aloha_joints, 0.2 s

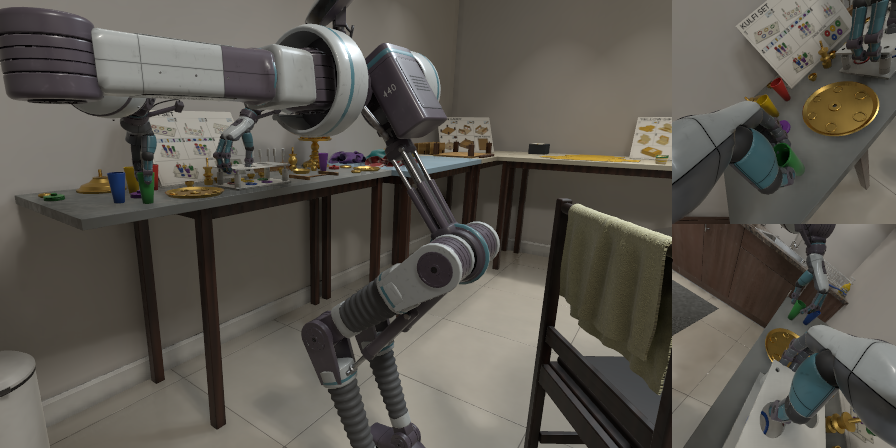R joints 136 43 -105 120 105 -43 -18, 587 15 898, 1 1 -100, 4 100 1, 62, tips 22 16 153, 34 98 155, 9 99 154. L joints 118 89 -85 134 71 -57 31, 572 344 898, 0 1 -100, -94 34 0, 32, tips 22 -33 152, 34 -86 154, 8 -86 153. Torso joints 325. Base. Camera -550 932 1047, 60 -77 -24, -79 -61 0
[2.057, 1.557, -1.487, 2.345, 1.235, -0.987, 0.544, 0.27, 0.022, -0.033, 0.152, 0.034, -0.086, 0.154, 0.008, -0.086, 0.153, 2.369, 0.758, -1.836, 2.096, 1.826, -0.751, -0.318, 0.52, 0.022, 0.016, 0.153, 0.034, 0.098, 0.155, 0.009, 0.099, 0.154, 0.325, 0.000, 0.000, 0.000]

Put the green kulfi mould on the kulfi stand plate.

[2.057, 1.557, -1.487, 2.345, 1.235, -0.987, 0.544, 0.15, 0.024, -0.057, 0.145, 0.032, -0.072, 0.151, 0.008, -0.074, 0.149, 2.367, 0.755, -1.839, 2.096, 1.819, -0.750, -0.315, 0.40, 0.023, 0.046, 0.148, 0.032, 0.082, 0.153, 0.008, 0.083, 0.151, 0.325, 0.000, 0.000, 0.000]
